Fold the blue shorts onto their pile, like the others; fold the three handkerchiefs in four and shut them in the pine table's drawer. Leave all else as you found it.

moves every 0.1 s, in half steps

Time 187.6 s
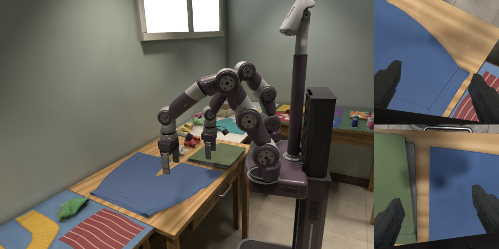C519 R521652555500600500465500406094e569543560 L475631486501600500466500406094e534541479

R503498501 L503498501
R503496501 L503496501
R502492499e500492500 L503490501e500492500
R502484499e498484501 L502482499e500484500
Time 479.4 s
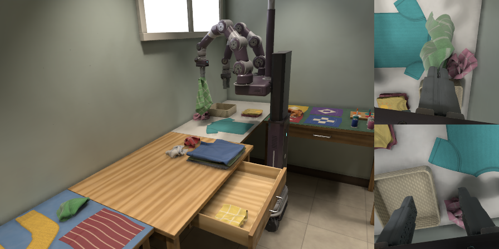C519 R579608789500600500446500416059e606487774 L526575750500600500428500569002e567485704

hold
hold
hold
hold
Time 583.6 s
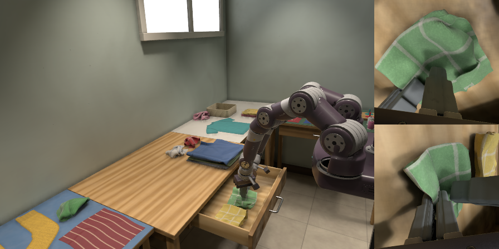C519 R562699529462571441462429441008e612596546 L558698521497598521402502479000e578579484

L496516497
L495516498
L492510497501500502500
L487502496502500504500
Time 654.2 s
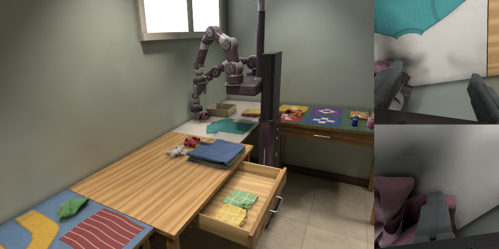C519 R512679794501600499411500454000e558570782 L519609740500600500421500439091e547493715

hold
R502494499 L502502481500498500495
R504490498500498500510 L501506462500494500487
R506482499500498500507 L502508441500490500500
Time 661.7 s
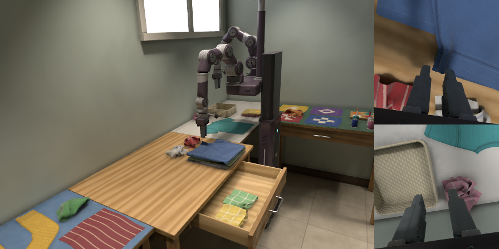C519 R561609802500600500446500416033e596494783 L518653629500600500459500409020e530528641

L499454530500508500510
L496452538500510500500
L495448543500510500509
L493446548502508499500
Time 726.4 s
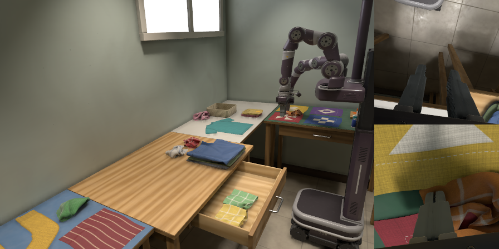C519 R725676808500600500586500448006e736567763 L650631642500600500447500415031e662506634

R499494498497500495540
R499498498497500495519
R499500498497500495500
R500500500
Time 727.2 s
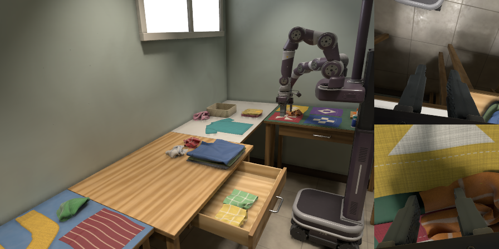C519 R724678808504600497586495448049e734572761 L650631642500600500447500415031e662506634

R501504497
R499500498
hold
hold
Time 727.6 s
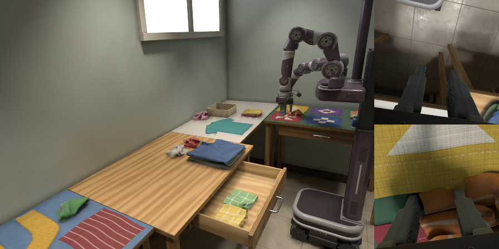C519 R724678808504600498586495448048e734573761 L650631642500600500447500415031e662506634

R501500497500500500494
R503500496500500500488
R504500494
R505500493500500500492
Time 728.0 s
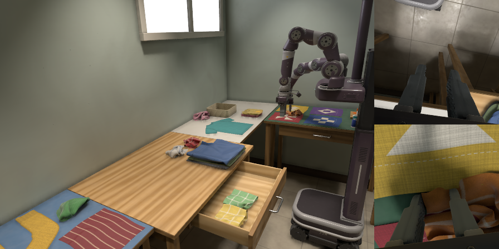C519 R725679808504600498586496448036e735572761 L650631642500600500447500415031e662506634

hold
R506500495
hold
hold
hold
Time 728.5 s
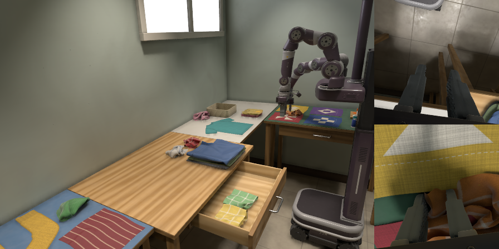C519 R725679808504600498586496448028e735571762 L650631642500600500447500415031e662506634

R504500496499500498495
R506500495500500500490
R506500495500500500500
R504500496500500500492
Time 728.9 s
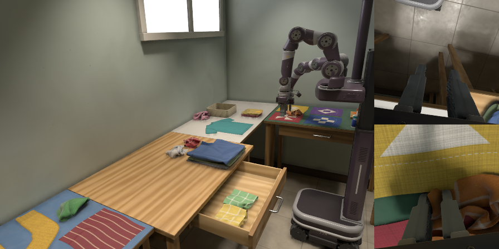C519 R726679807504600498586495449011e735571762 L650631642500600500447500415031e662506634

R504500496
R504500496500500500495
R504500496500500500495
R504500496
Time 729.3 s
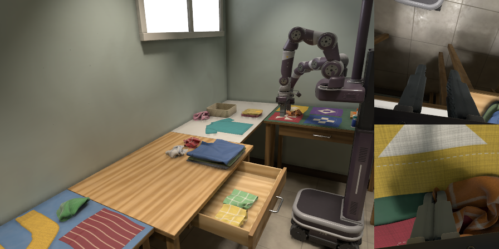C519 R727678807504600498586495449005e735570762 L650631642500600500447500415031e662506634

hold
R504500496
R503500496500500500490
hold
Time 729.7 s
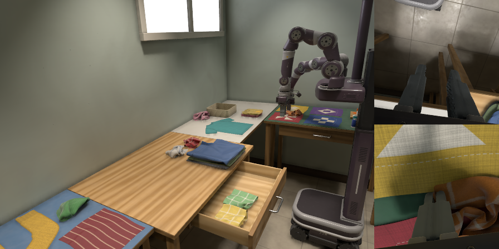C519 R727678807504600498586495449003e736570762 L650631642500600500447500415031e662506634

hold
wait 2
R502494495
R502486495
R501472497501500502500
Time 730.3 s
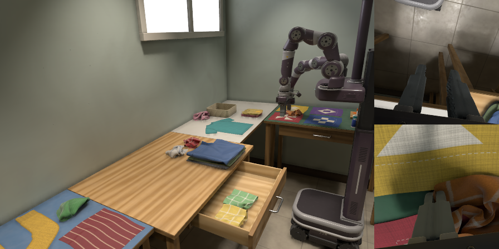C519 R727677807504600498586495449003e736568762 L650631642500600500447500415031e662506634

R500464496502500504500
R500458496502500504500
R500456496502500504500
R499456494
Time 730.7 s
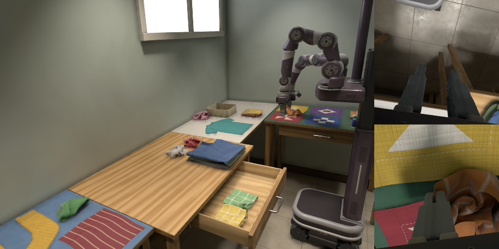C519 R727668806501600500586499449003e736557763 L650631642500600500447500415031e662506634

R498454492501500502500
R498450492502500504500
R500448491
R501446488501500502500
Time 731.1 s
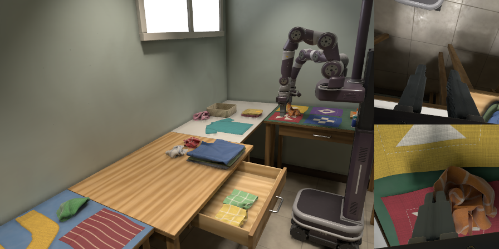C519 R727659805500600501586501449003e736546763 L650631642500600500447500415031e662506634

R499444485503500501500
R497440481
R496436479502500499500
R497434477
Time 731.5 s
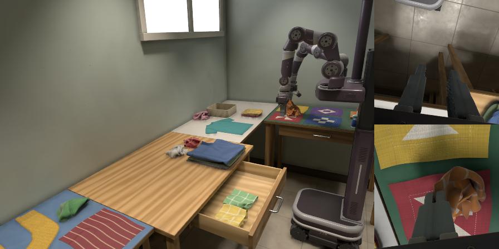C519 R726645801499600504586502449003e736532760 L650631642500600500447500415031e662506634

R496432473503500501500
R495430471503500501500
R493430472
R493430472502500499500
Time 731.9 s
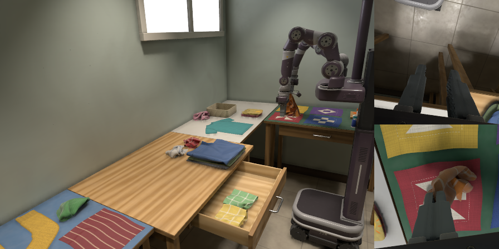C519 R725630796499600506586504449003e736517753 L650631642500600500447500415031e662506634

R491430473503500501500
R491430473504500503500
R489430474505500502500
R487430475507500501500
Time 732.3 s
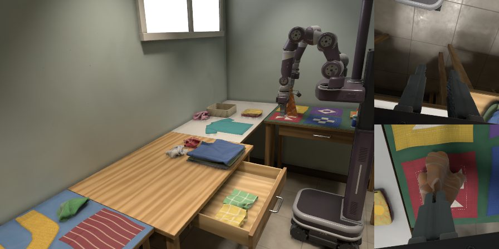C519 R722615791498599511586507449003e736504744 L650631642500600500447500415031e662506634

R487428473510500502500
R486428471508502503500
R485428470508500503500
R483426470510500502500
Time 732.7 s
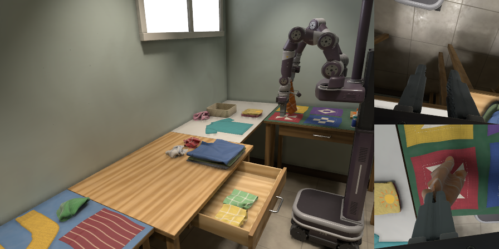C519 R719601785496598517586512450003e737492732 L650631642500600500447500415031e662506634

R483426470510500502500
R484434472508500503500
R486442476506500504500
R489454483505500502500
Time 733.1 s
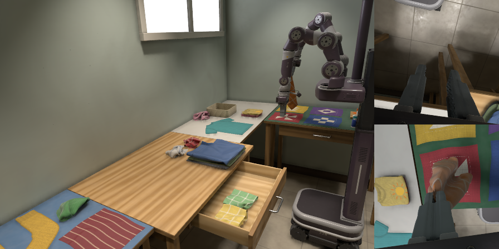C519 R715586779495597525585517451003e740484719 L650631642500600500447500415031e662506634

R492468488503500501500
R496484493
hold
hold
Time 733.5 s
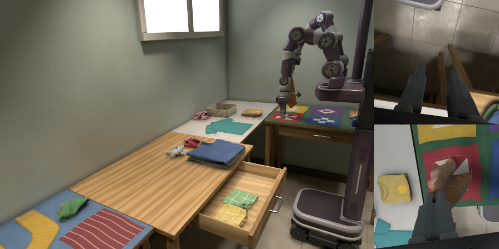C519 R715583778495597525585518451003e740482715 L650631642500600500447500415031e662506634

hold
hold
hold
R503498496
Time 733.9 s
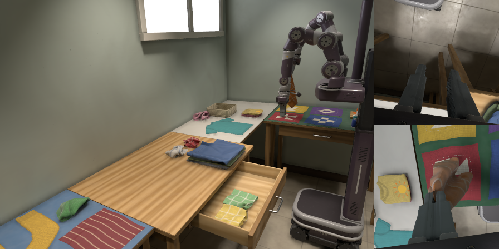C519 R715583778495597525585518451003e740482716 L650631642500600500447500415031e662506634

hold
hold
hold
hold
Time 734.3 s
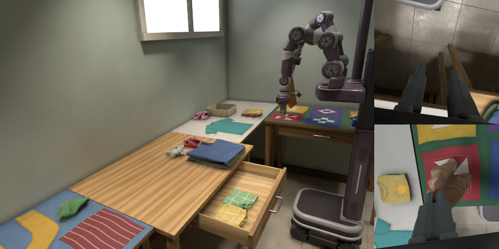C519 R715583778495597525585518451003e741482715 L650631642500600500447500415031e662506634

hold
hold
hold
hold
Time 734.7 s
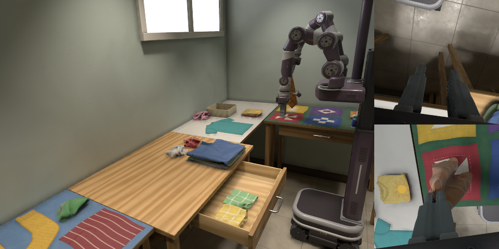C519 R715583778495597525585518451003e741482715 L650631642500600500447500415031e662506634

hold
hold
hold
hold
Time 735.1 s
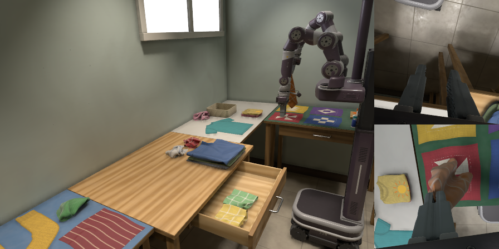C519 R715583778495597525585518451003e741482715 L650631642500600500447500415031e662506634

hold
hold
hold
hold
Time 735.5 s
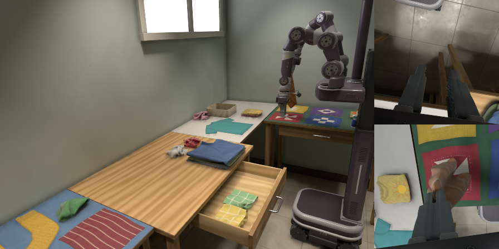C519 R715583778495597525585518451003e741482715 L650631642500600500447500415031e662506634

hold
hold
hold
hold
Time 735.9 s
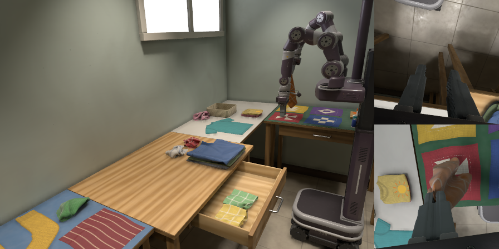C519 R715583778495597525585518451003e741482715 L650631642500600500447500415031e662506634

hold
hold
hold
hold
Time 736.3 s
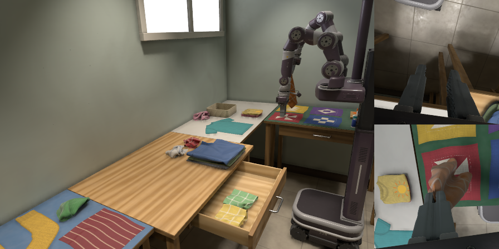C519 R715583778495597525585518451003e741482715 L650631642500600500447500415031e662506634

hold
hold
hold
hold
R492494488501500502500 L499498498502506499500
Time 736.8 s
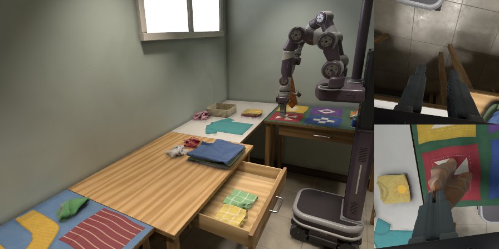C519 R715583778495597525585518451003e741482715 L650631642500600500447500415031e662506634

R479490475 L496498500504514500500
R465486462499500503500 L493498499506524499500
R458484452 L491498500510530497503
R454486449497498504500 L490498503510532497500
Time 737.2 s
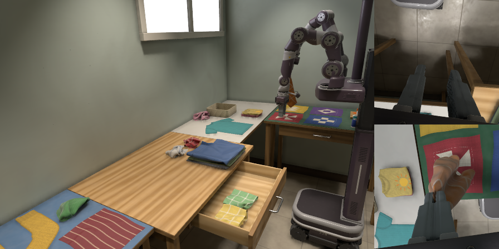C519 R708581771494597525585519451003e739481711 L649631643502600505434505425034e665507630

R454486449498498505500 L490496503510532497500
R454486449498500505500 L490496503510532497500
R455486451497500504500 L490498503511534499500
R455486451497500504500 L490498503509534500500
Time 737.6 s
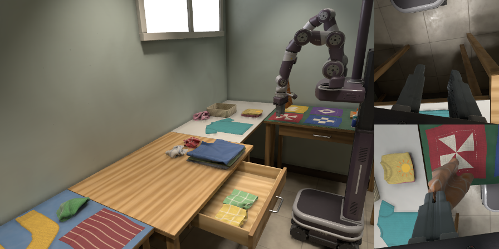C519 R697578761491597525585520451003e738479705 L646631644506599512418511444034e666510625

R457486450497498504500 L491496504508532498504
R459488449498498505500 L493498504510532497500
R460490451498500505500 L493498504510532497500
R460490451497500504500 L492498502510532497500
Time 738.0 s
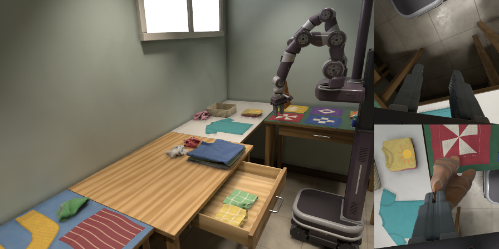C519 R688576750488596524584522451003e737478700 L644631645511598516407516467038e666512623

R460490451496498504500 L491498504510532497500
R462492452 L491498504511532499500
R464492451497500504500 L489498505512530501503
R464492451497500504500 L490496507514530502500
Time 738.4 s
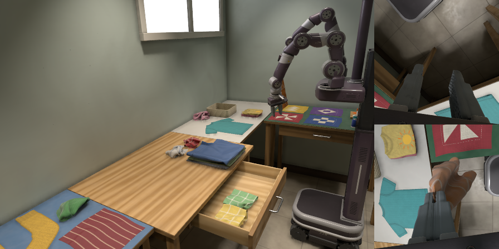C519 R679574740487597522584523451003e735478697 L641631646517596521402519492038e664515622

R466494450496500504500 L492496506517530503500
R467494452496498504500 L492498506517528503500
R465494453497498504500 L490498507517528503500
R465494453497500504500 L490498507517528503500
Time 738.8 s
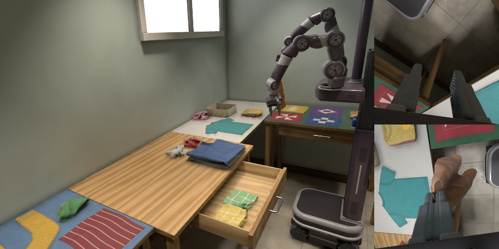C519 R671573729484597521584524451003e733479695 L639630648521593529403517516041e662518620

R468494453496500504500 L491498509517528503500
R468494453 L493496508515528504500
R470496453497498504500 L492496506515530504503
R470496453496498504500 L492498506517530503500
